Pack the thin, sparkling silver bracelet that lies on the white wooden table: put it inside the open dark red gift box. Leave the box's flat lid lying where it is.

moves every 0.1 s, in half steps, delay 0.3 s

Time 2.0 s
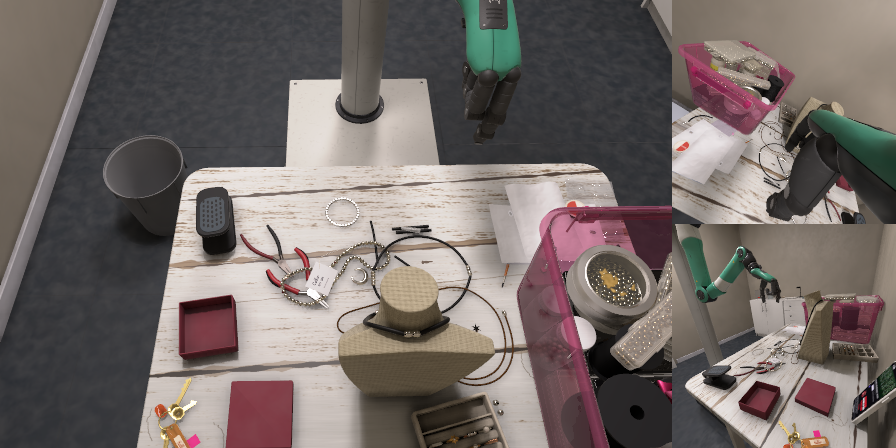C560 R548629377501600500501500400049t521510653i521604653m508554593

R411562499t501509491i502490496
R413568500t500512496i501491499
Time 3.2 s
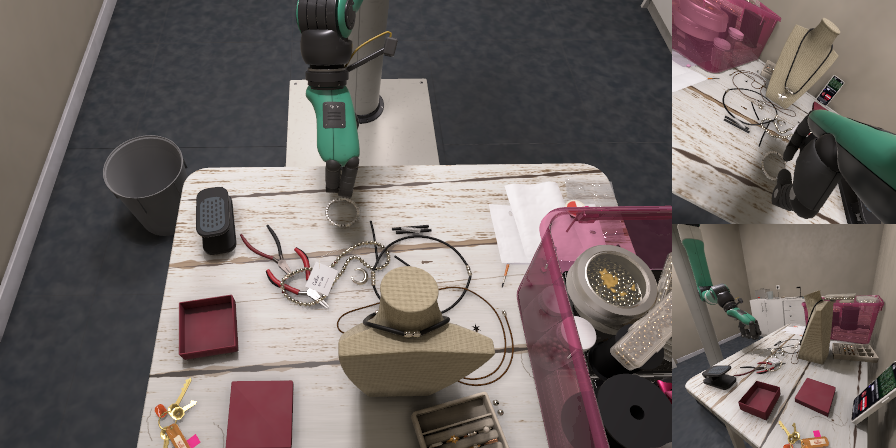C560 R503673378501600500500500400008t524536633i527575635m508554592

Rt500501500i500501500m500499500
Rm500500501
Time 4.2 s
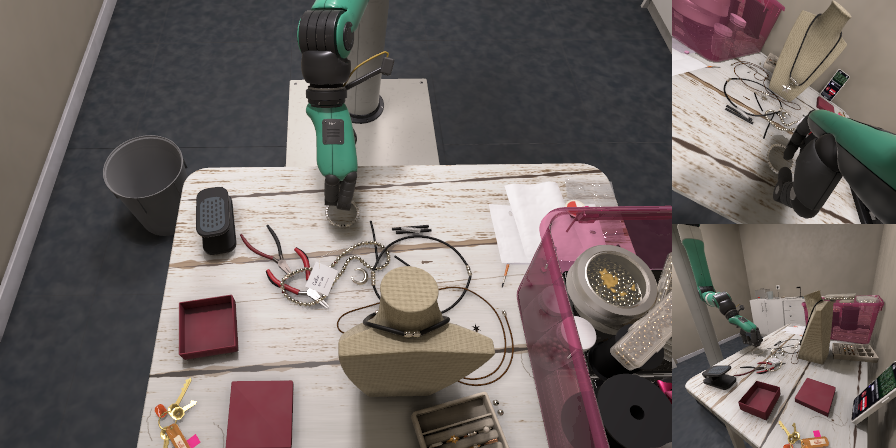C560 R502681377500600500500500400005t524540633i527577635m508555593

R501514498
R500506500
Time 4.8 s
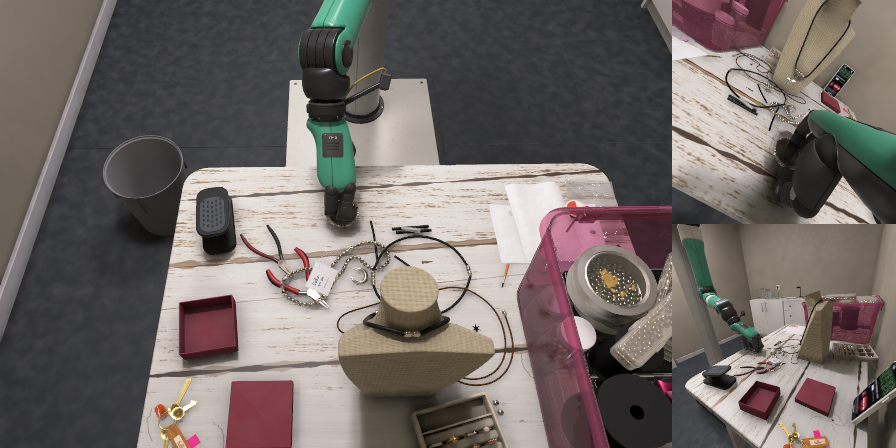C560 R502688377500600500500500400005t524540633i527576635m508555593

Rt500506500
Ri500496500
Rt500502500i501496500
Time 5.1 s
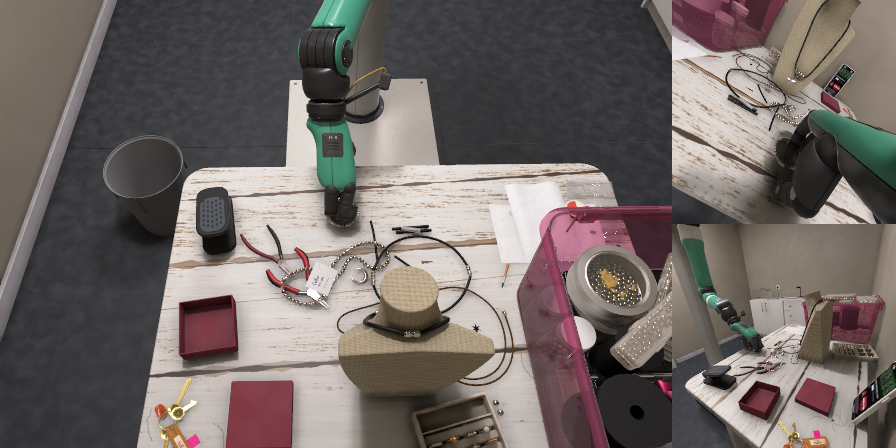C560 R502688377500600500500500400004t524541633i527576635m508555593

Rt500502500i501496500
Rt500503500i501496501
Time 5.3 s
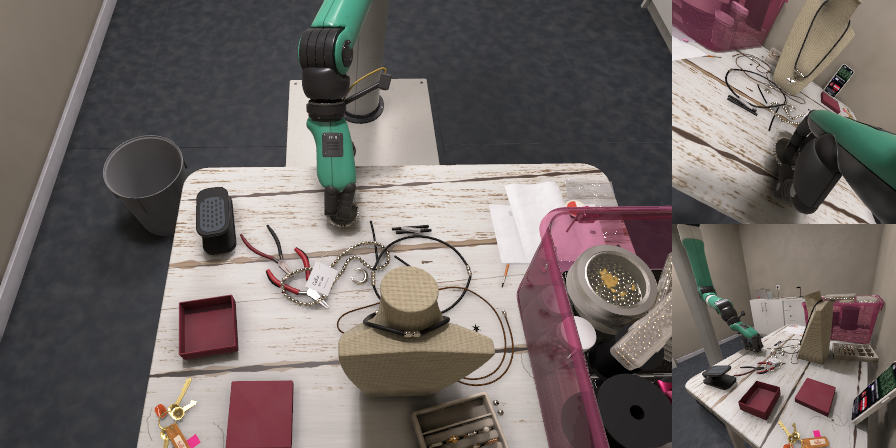C560 R502688377500600500500500400000t524545633i527573635m508555593

Rt500503500i500496501
Rt500504500i500496501
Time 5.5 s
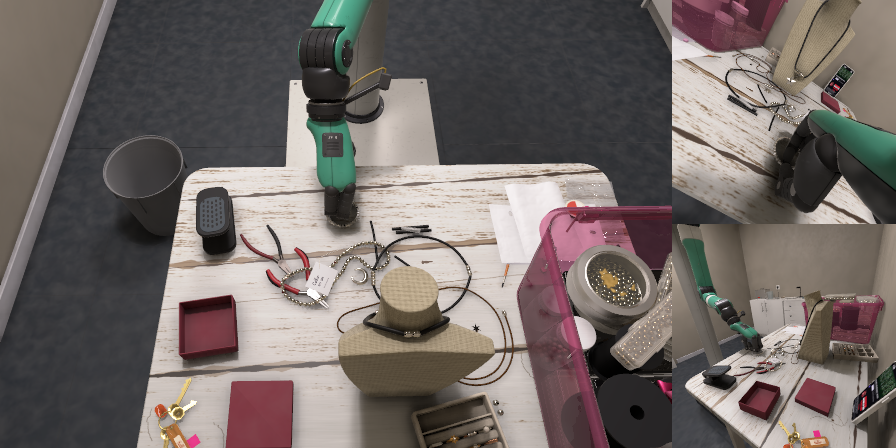C560 R502688377500600500500500400000t524547633i527571635m508555593

Rt500500499i500500499m500500499
R499502502t500503498i500498498m500500496
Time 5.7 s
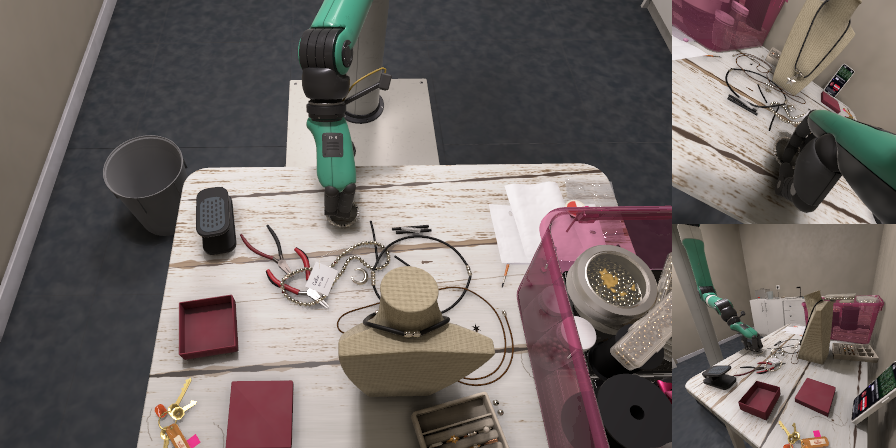C560 R502688377500600500500500400000t524548633i528568635m508555593

Rt501504497i501497498
R500498500m500500496
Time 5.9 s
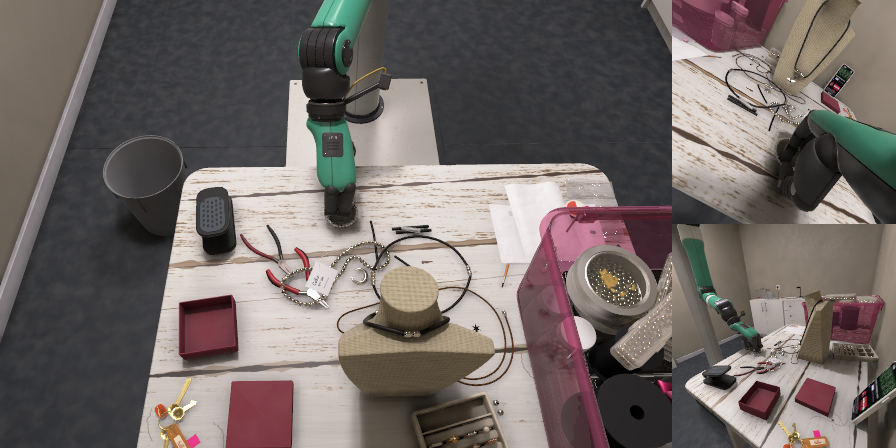C560 R502688377500600500500500400000t524549634i528567636m508555593

Rm500500496
R500496500i500496498m500500496
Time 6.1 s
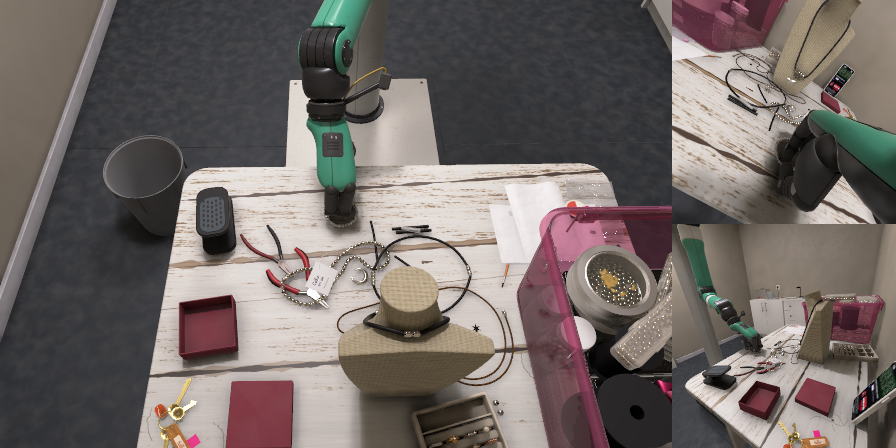C560 R502688377500600500500500400000t524549633i528568635m508555591

Rt500504498m500500496
R501496498
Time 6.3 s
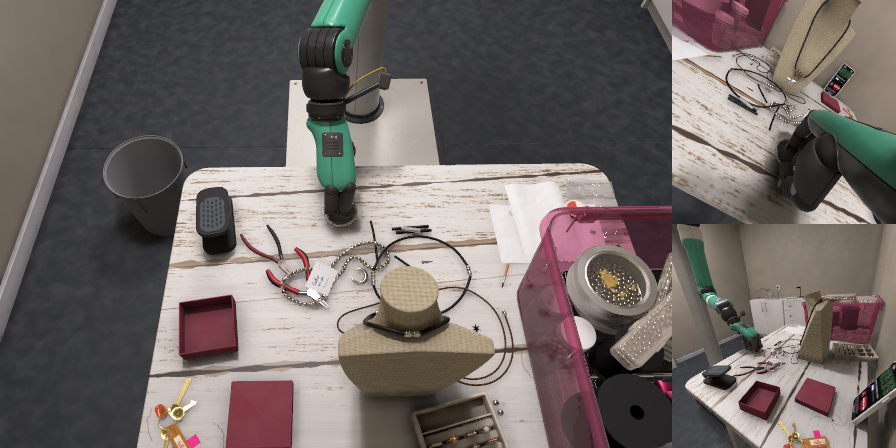C560 R502688377500600500500500400000t525549633i528567635m508555588

R501492498m500500496
R500486500
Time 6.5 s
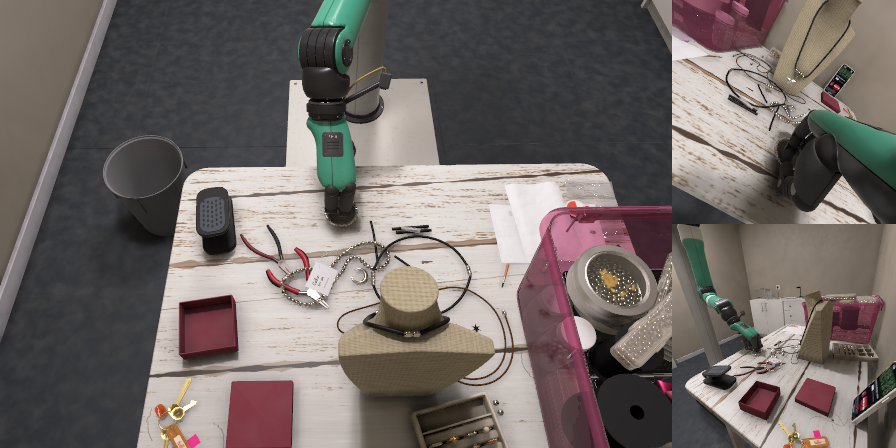C560 R502688377500600500500500400000t525549633i528567635m508555586

R499482502m500500496
R499480502
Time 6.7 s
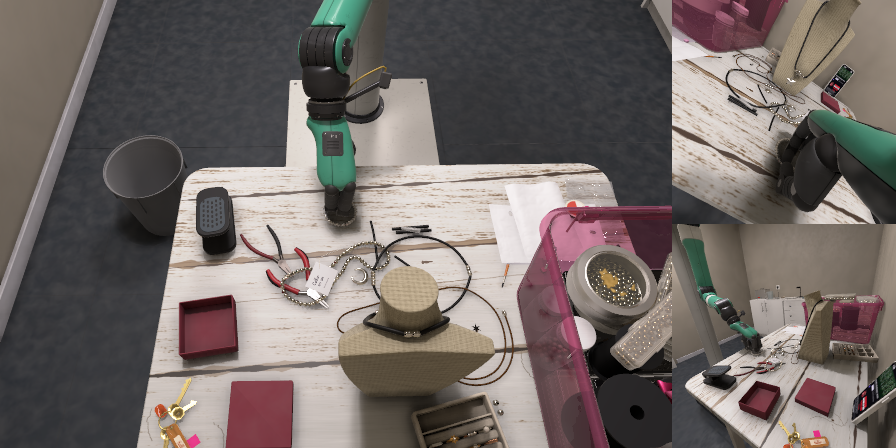C560 R502687377500600500500500400000t524549633i528567635m509555584

R500472500m500501497
R500468500
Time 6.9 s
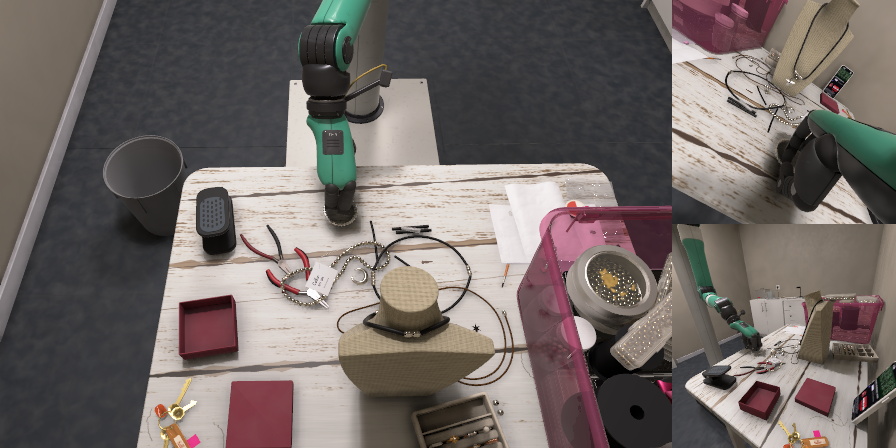C560 R502686377500600500500500400000t524549633i528567635m509555582

R500472500
R500480500
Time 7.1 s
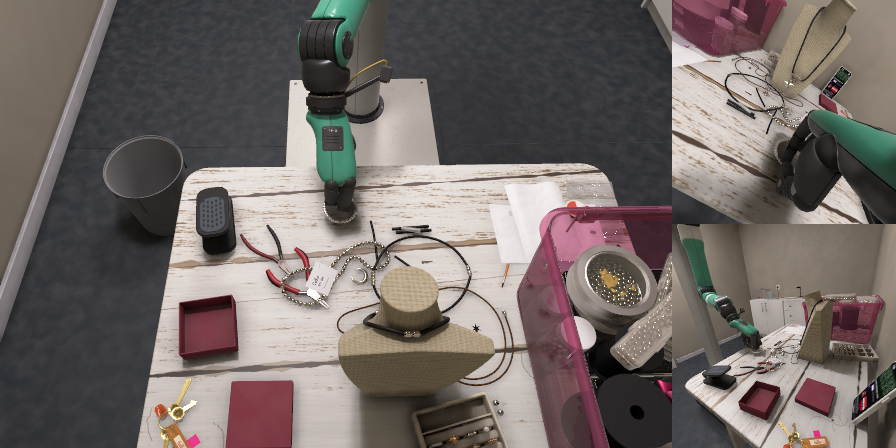C560 R502684377500600500500500400000t524549633i528567635m509555580

hold
hold
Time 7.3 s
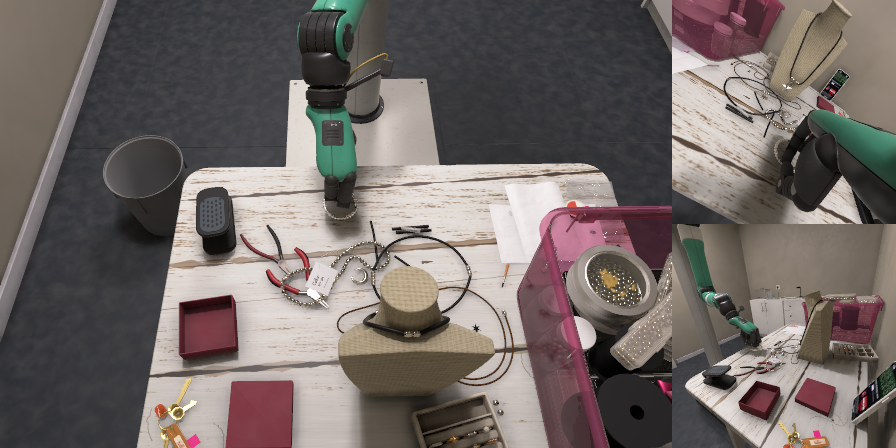C560 R502680377500600500500500400000t524549633i528567635m509556579

R500498500
R497492497
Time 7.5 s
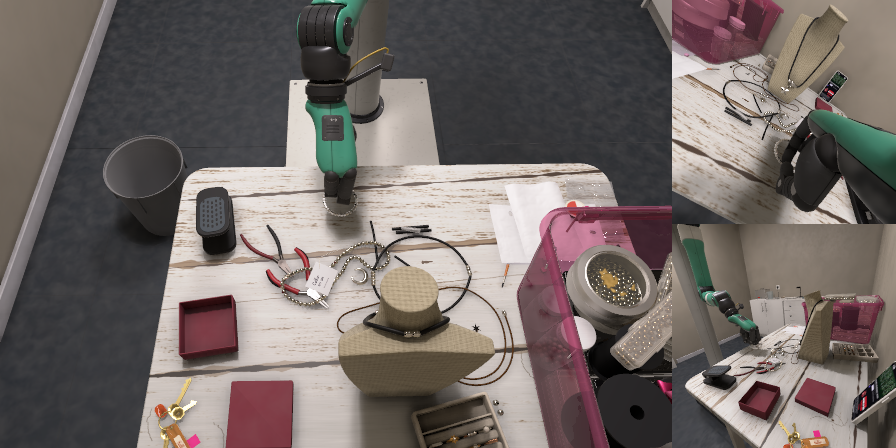C560 R502678377500600500500500400000t524549633i528567635m509556578

R493484491
R484470480
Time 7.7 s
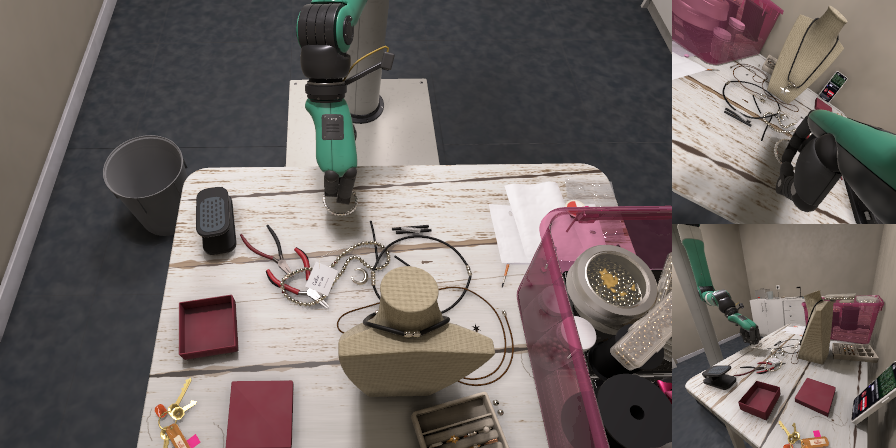C560 R502678377500600500500500400000t524549633i528567635m509556578

R475460468500502500500
R463456453504510499500
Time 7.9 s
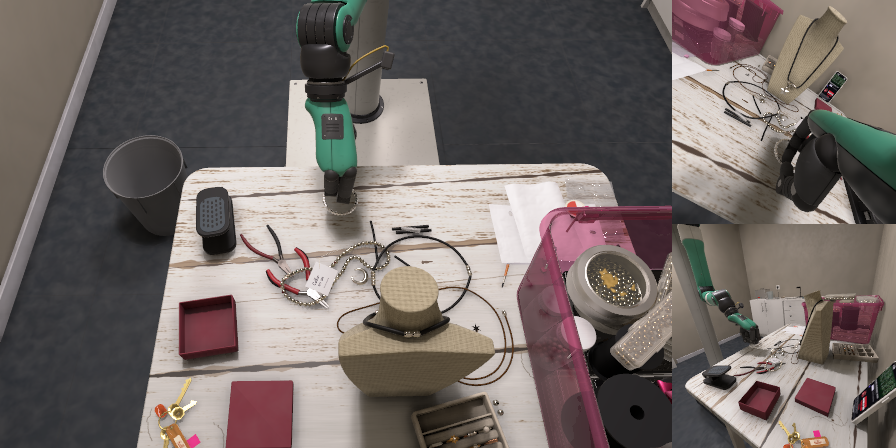C560 R502676377500600500500500400000t524549633i528567635m509556578

R451458441507518498500
R442464429508526496500
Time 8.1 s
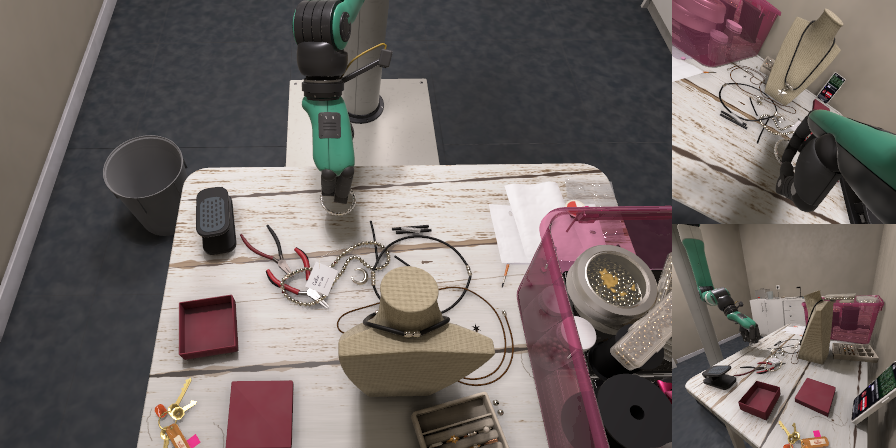C560 R500673374500600500500500400000t524549633i528567635m509556578

R439472426510530497500
R439480426511532498500
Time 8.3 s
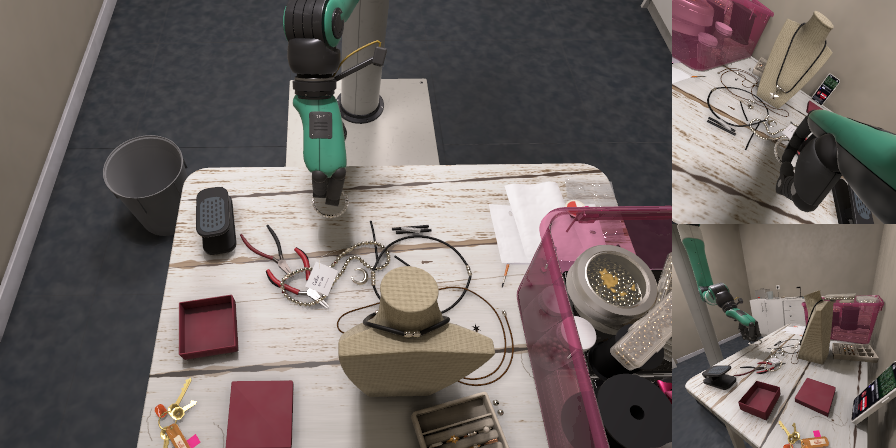C560 R497669370500600501497501400000t524549633i528567635m509556578

R439488426511532499500
R436494427509532499500
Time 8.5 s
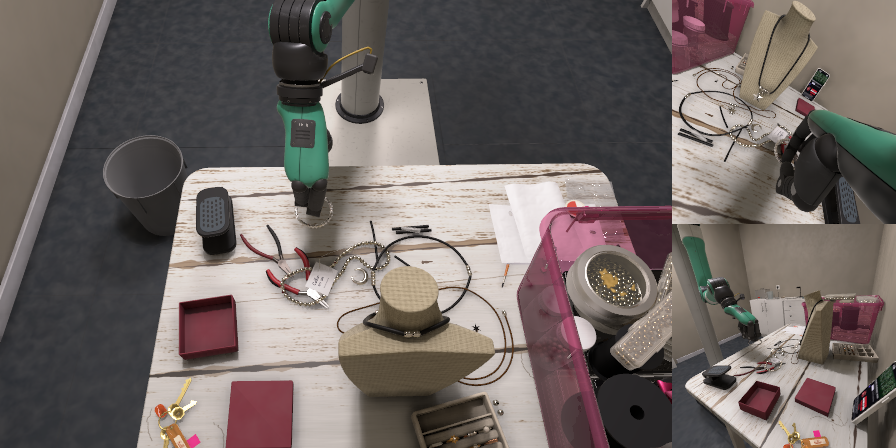C560 R489665361503600505485505401000t524549633i528567635m509556578

R434498427509532499500
R434504427509532499500
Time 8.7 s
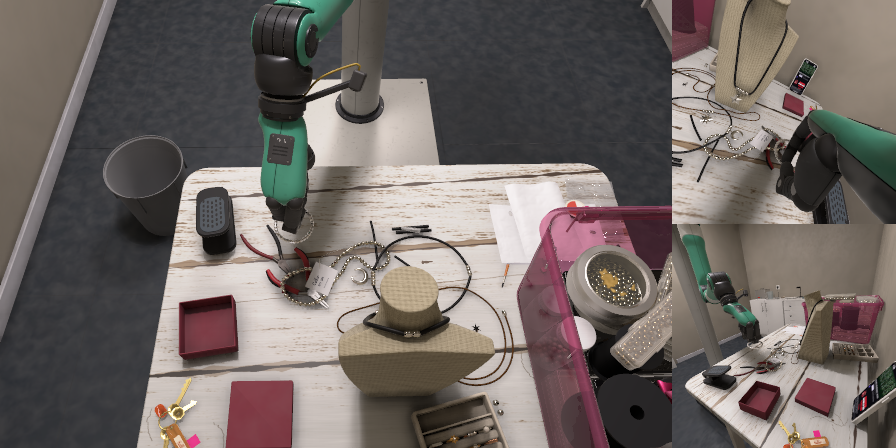C560 R484663355504600508476509403000t524549633i528567635m509556578

R437508425509530499500
R439512430506526500500
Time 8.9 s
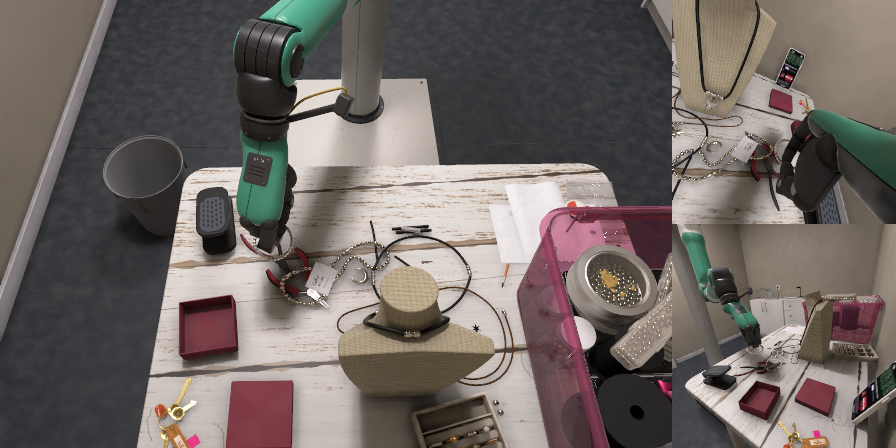C560 R475662345507599512462514409000t524549633i528567635m509556578

R444516434504520499500
R455522446
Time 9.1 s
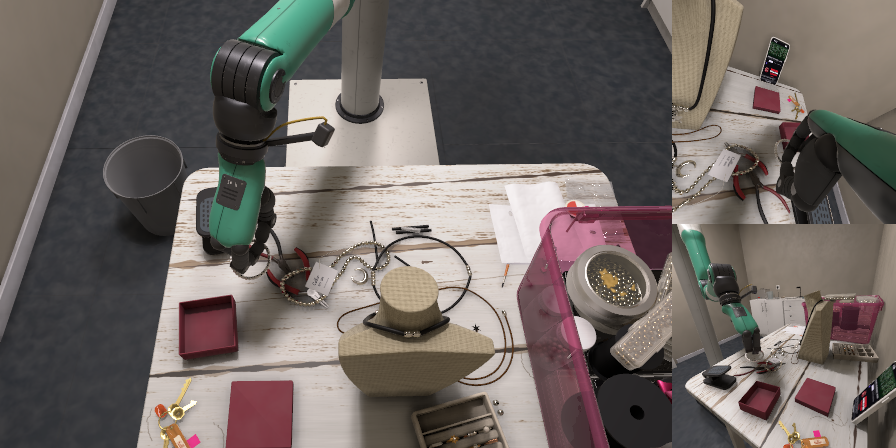C560 R469663339509599514453517413000t524549633i528567635m509556578

R465524460
R477520475497500503500
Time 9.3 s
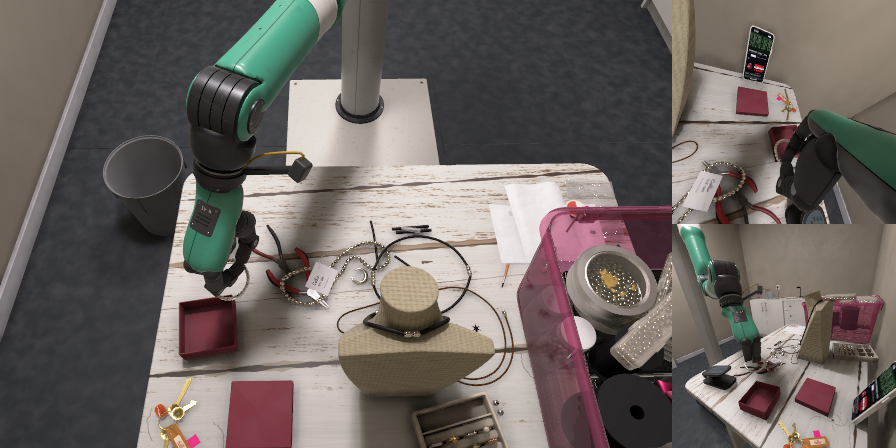C560 R463664331512598517445520419000t524549633i528567635m509556578

R488516485
R495510496
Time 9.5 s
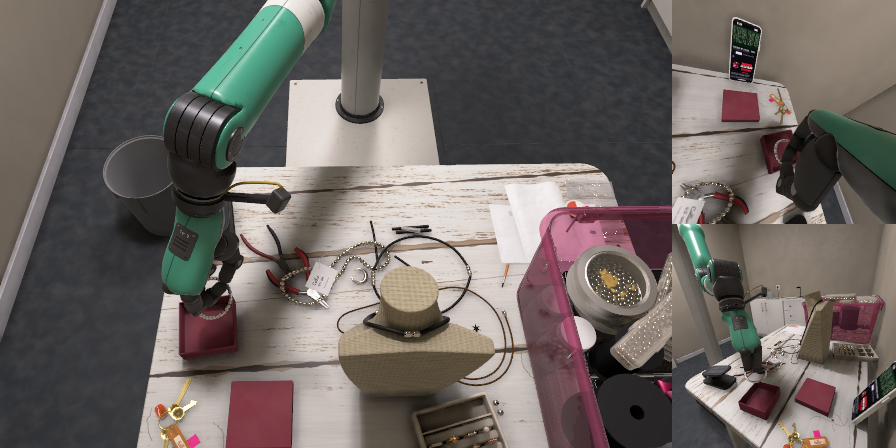C560 R458666325513597518442522422000t524549633i528567635m509556578

Rt500502500
R500500500t500501500i501497498m500500501
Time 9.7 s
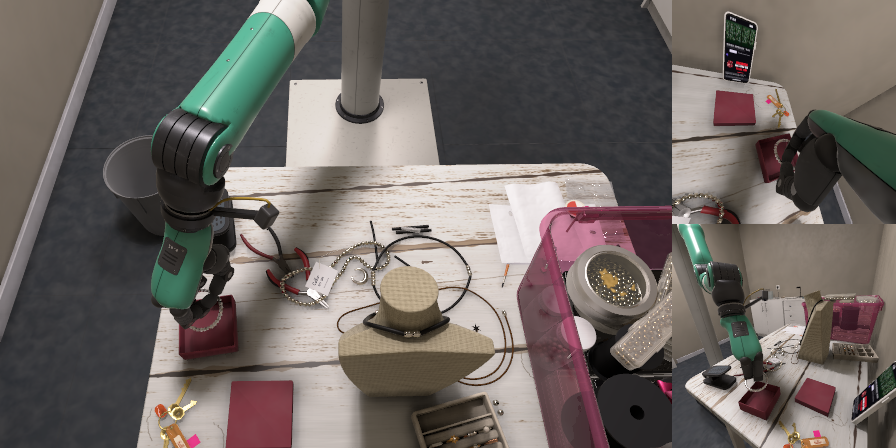C560 R454669322513598517441522422000t524549633i528567635m509556578

Ri501498499m500499503
R501502498m500499505
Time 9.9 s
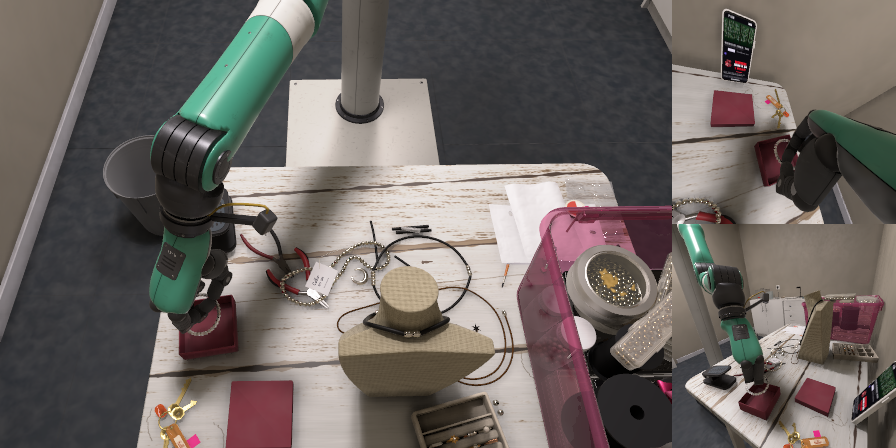C560 R454670322513598517441521422000t524549633i528567635m509556578

R499514497i500498499
R497528497m500500503
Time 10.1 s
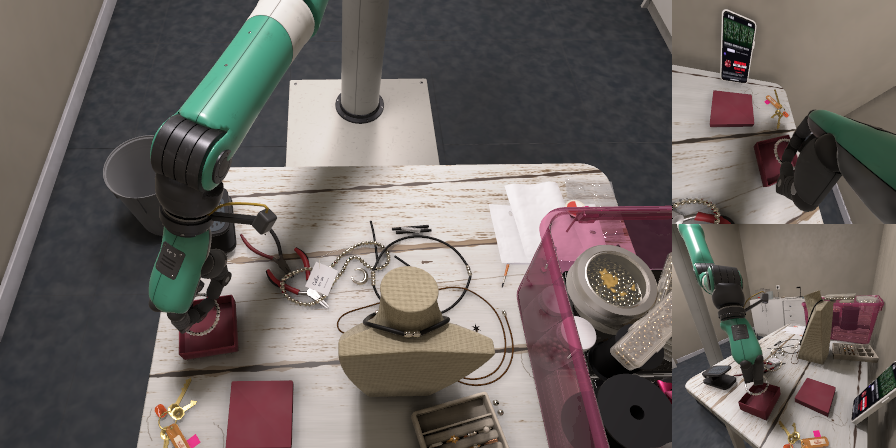C560 R454670322512598517441521422000t524549633i528567635m509556578

R499538497
R501542498
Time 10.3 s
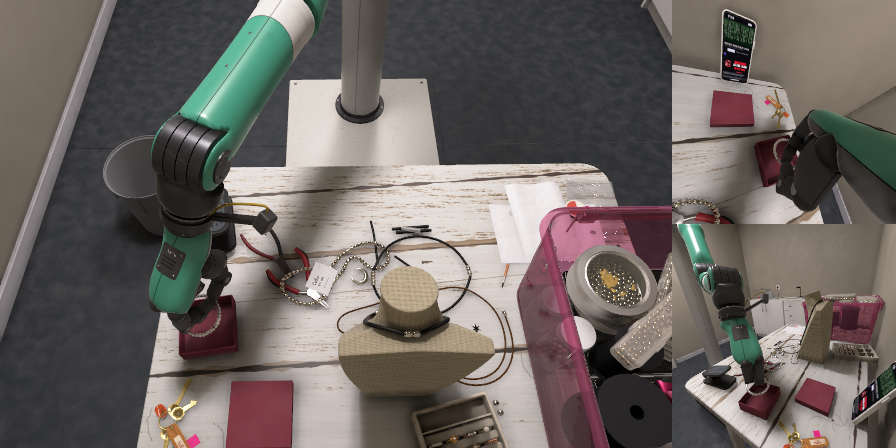C560 R454670321512598516441520422000t524549633i528567635m509555582

R501538498i501497498
R499528497m500500499
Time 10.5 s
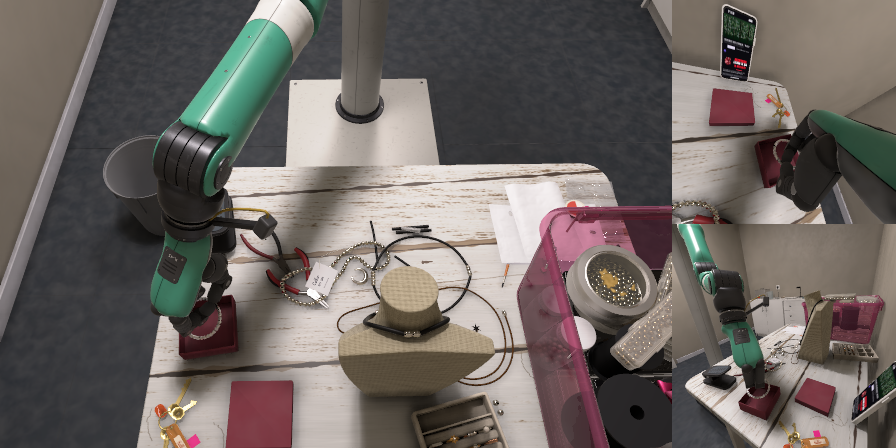C560 R453673321512598517441521422000t524549633i528567635m509555583

R499518497t500502499i501496497m500500498
R500512500m500500497
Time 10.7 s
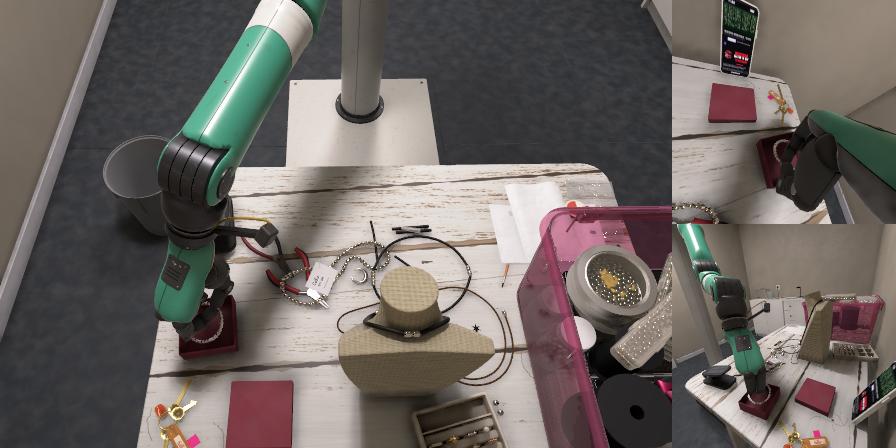C560 R454679321512598517442521422000t524549633i528567635m509555584

Rm500501497
Rm500501497
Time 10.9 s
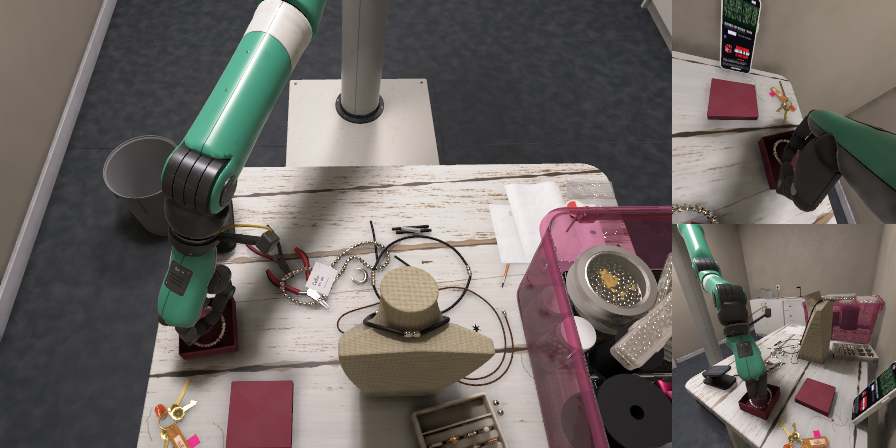C560 R453681321512598517441521422000t524549633i528567635m509555584

Rt500503499
hold
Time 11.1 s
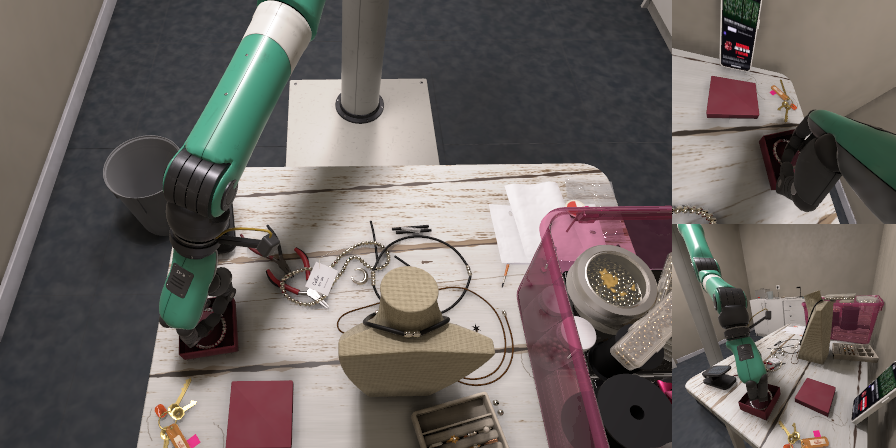C560 R453682320512598517441521422000t524549633i528567635m509555582

Rt500502499i500497498
Rt500501500i500499500
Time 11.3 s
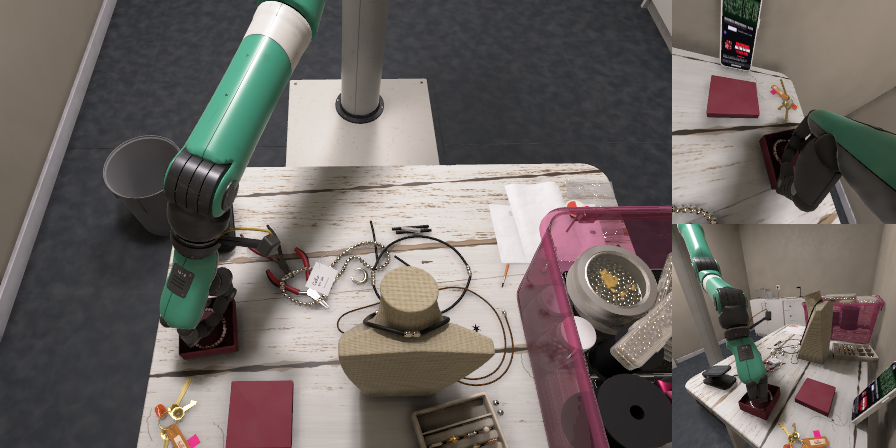C560 R453683321512598516441520422000t524549633i528567635m509556580

Rt500499500i500501500
Rt500498500
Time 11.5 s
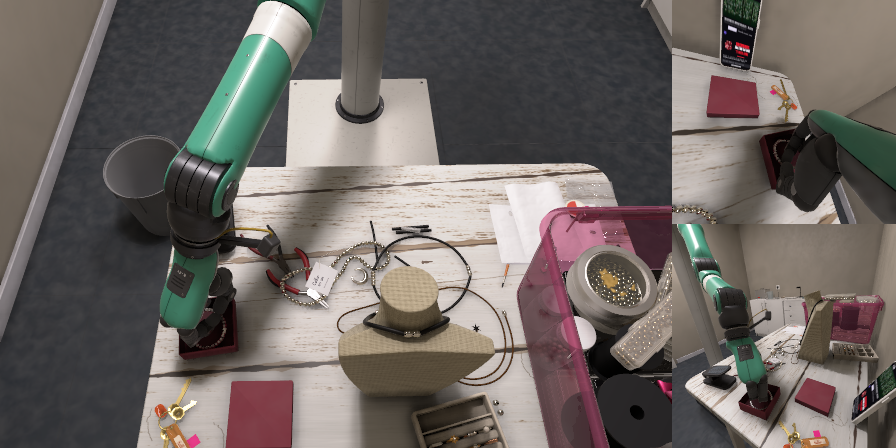C560 R453683321512598516441520422000t524549633i528567635m509556579

Rt500497500i500502500
Rt500497500i500503500
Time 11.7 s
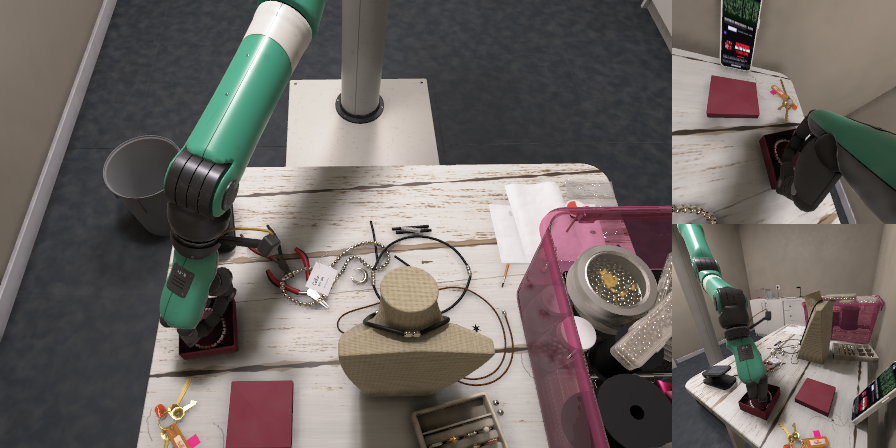C560 R453682320512598516441520422000t524549633i528567635m509556579

Rt500497500i499504500m500499505
Rm500498509
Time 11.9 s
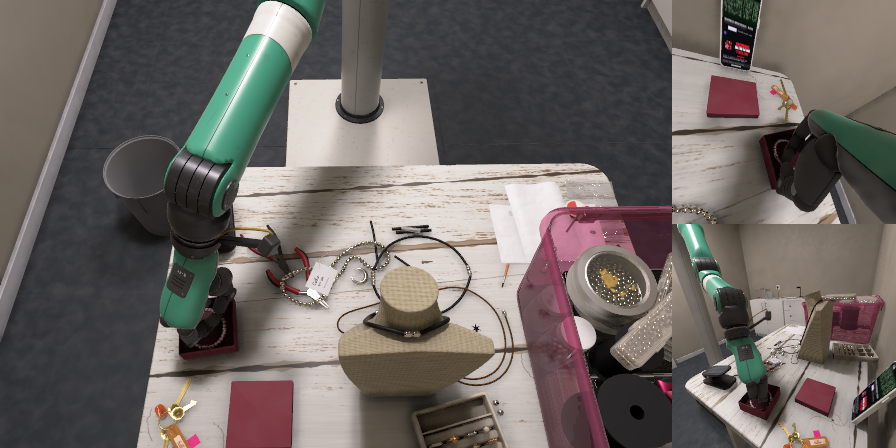C560 R453682320512598516441520422000t524548633i528568635m509556579

Rt500498500m500498509
Rm500500507
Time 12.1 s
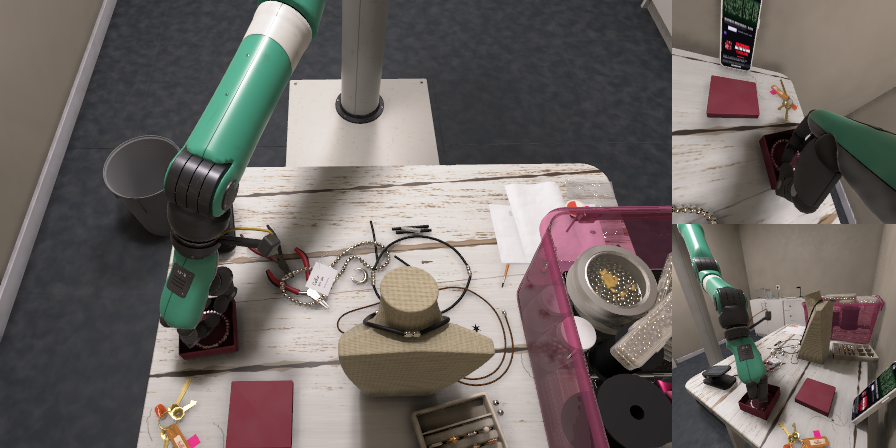C560 R453682320512598516441520422000t524547633i528569635m509556579

Ri500501500m500501505
R500494500m500500503
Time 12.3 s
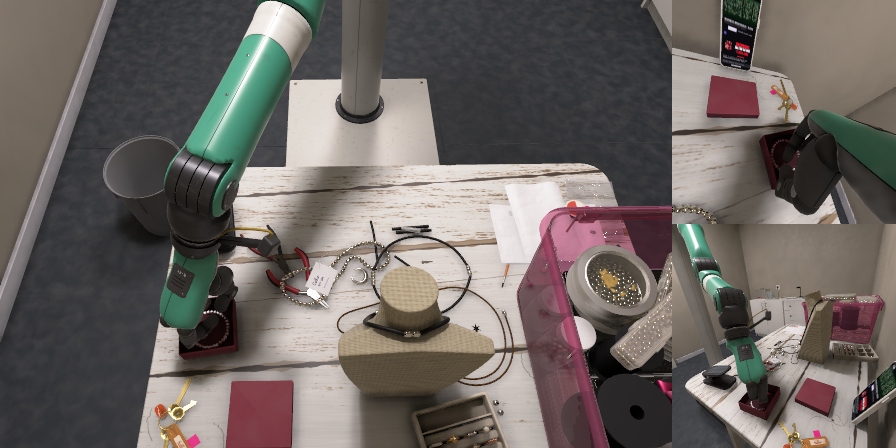C560 R453682321512598516441520422000t524545633i527572635m509555584

R499488502t500497500i499503500m500500503
R499478502t500494500i499505500
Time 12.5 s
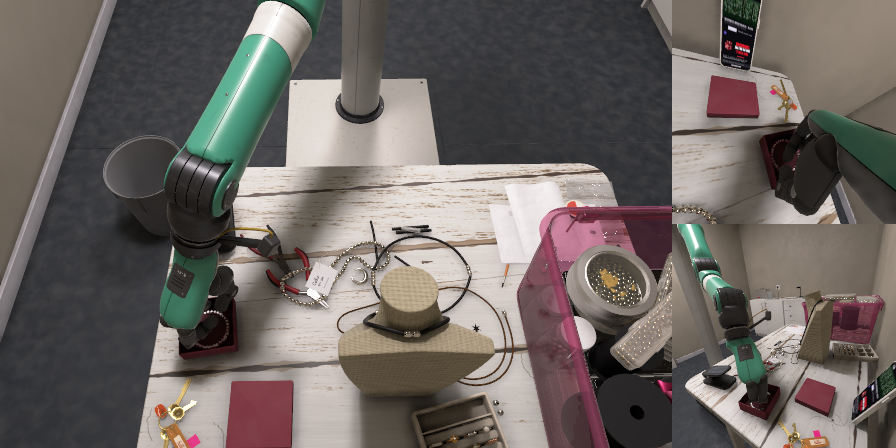C560 R453682321512598516441520422000t524544633i527572635m509554589

R499466502t500497500i499502500
R501452503t500493500i499506500
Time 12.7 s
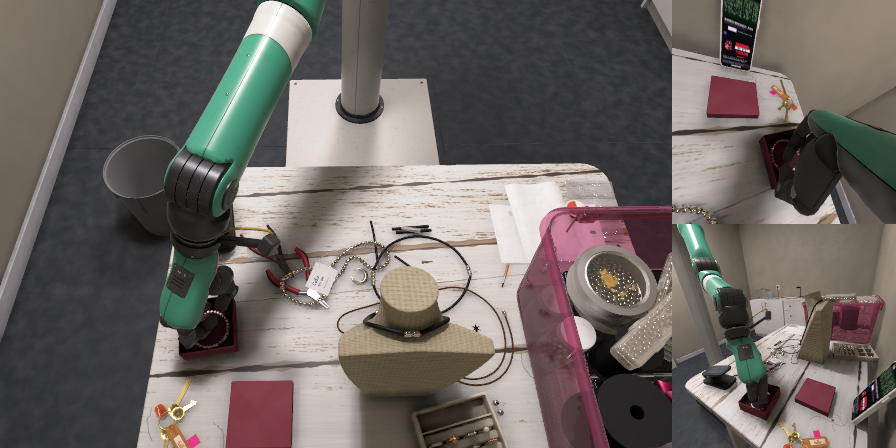C560 R453682320512598516441520422000t524544633i527573635m509554592

R501440503t501490501i499510500
R505428504t500486502i498516500
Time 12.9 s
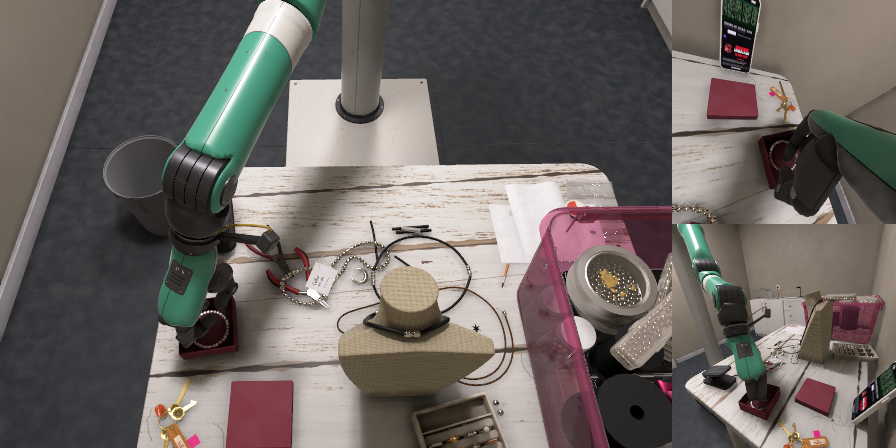C560 R453679321512598516441520422004t524540633i526576635m509554593

R506420506t497484509i496517509
R505420510t496486512i497513511
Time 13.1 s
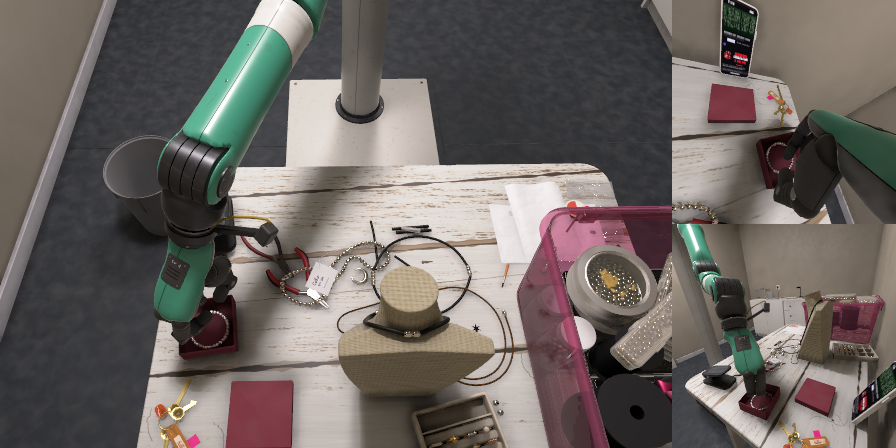C560 R453673321512598516441520422008t524538633i526579635m509554593

R504428512
R504448508t500496504
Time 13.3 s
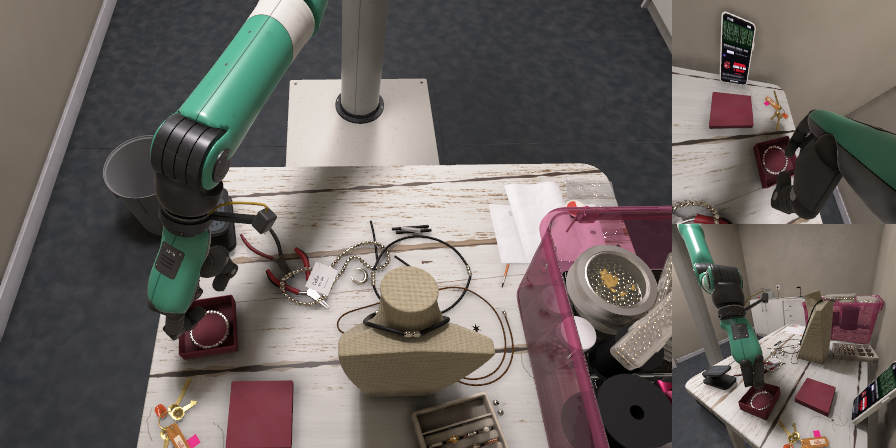C560 R454665321512598516441520421023t524529634i525589636m509554593

R504468506
R503486503t501500500
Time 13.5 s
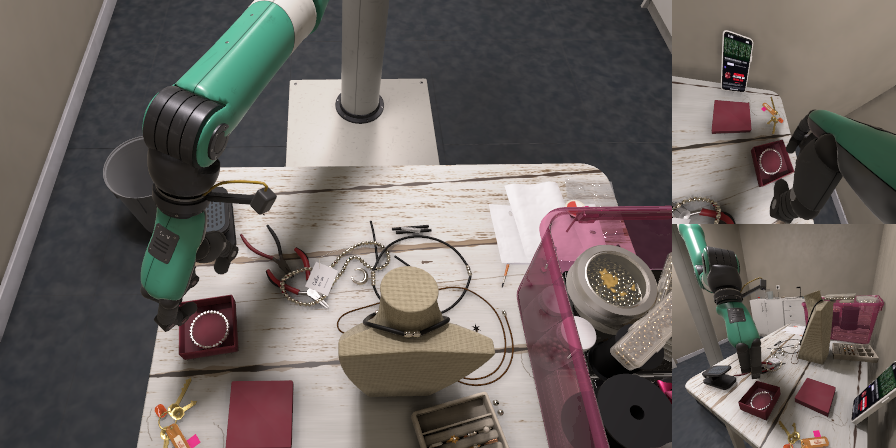C560 R454658322512598516441519421034t522521641i523597643m509554593

hold
hold
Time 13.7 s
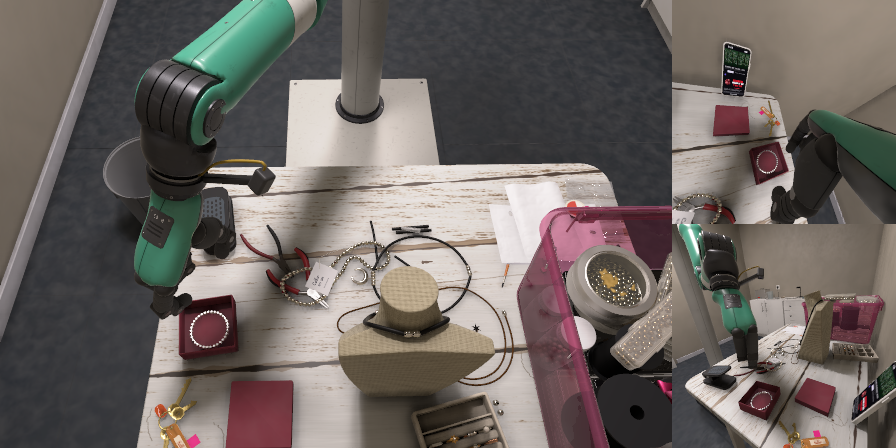C560 R455651324512598516441520421039t521517645i522599646m509554593

hold
hold
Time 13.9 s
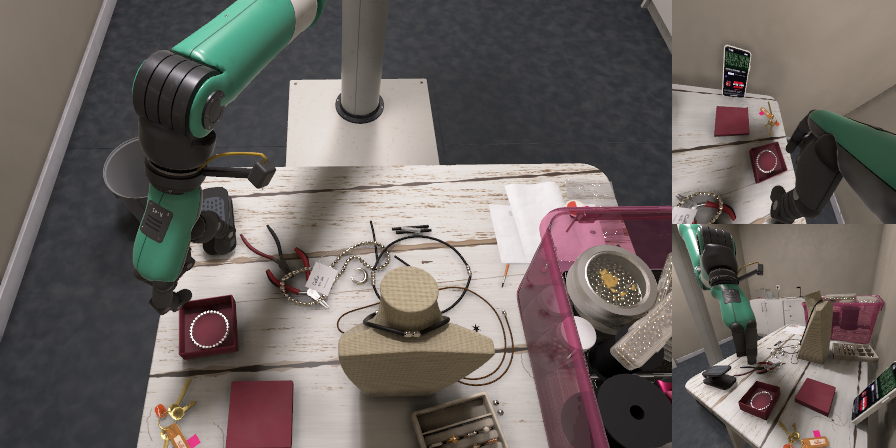C560 R455650324512598516441520421039t522517645i522599646m509554593

hold
hold
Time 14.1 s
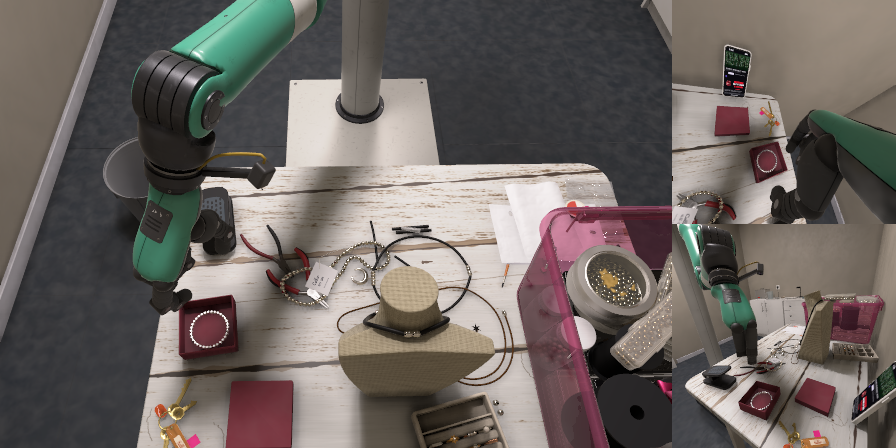C560 R455650324512598516441520422039t522517645i522599646m509554593

hold
hold
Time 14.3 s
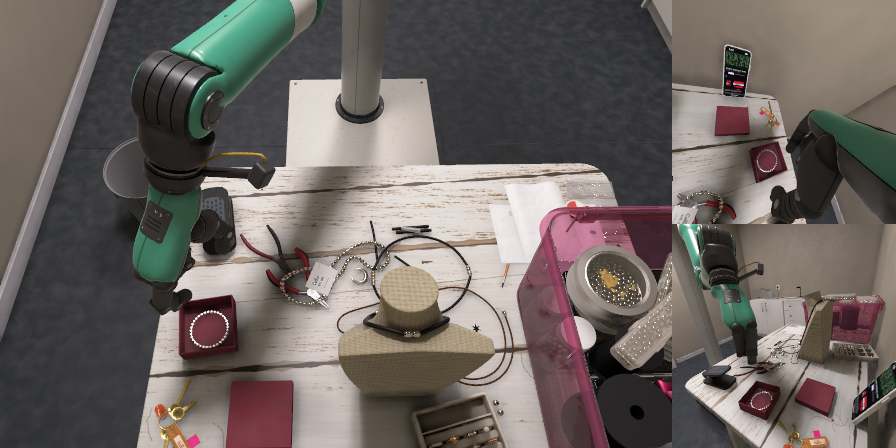C560 R455650324512598516441520422039t522517645i522599646m509554593

hold
hold
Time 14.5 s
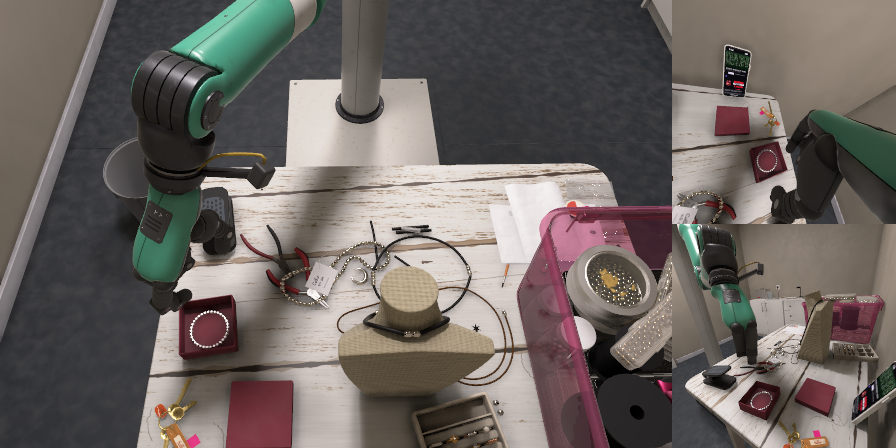C560 R455650324512598516441520422039t522517645i522599646m509554593

hold
hold
